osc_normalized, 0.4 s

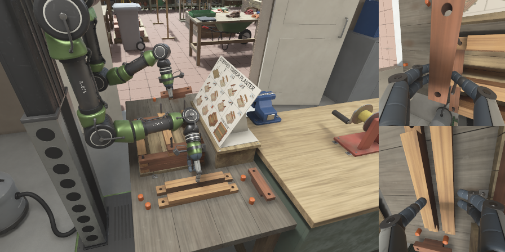R 427 -280 896, 0 -22 -97, 0 97 -22, 60, tips 0 -39 145, 12 38 147, -12 38 147. L 412 166 1044, 17 35 -92, -4 -93 -36, 32, tips 0 24 144, 12 -25 146, -12 -25 146. Base. Camera 230 -921 1626, 21 78 -59, 97 -25 1

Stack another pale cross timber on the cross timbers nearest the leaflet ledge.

[-0.001, -0.002, 0.000, 0.000, 0.000, 0.000, 0.05, 0.000, 0.000, 0.000, 0.000, 0.000, 0.000, 0.000, 0.000, 0.000, -0.085, -0.079, -0.148, -0.106, 0.135, 0.094, 0.72, 0.000, 0.000, 0.000, 0.000, 0.000, 0.000, 0.000, 0.000, 0.000, 0.000, 0.000, 0.000]
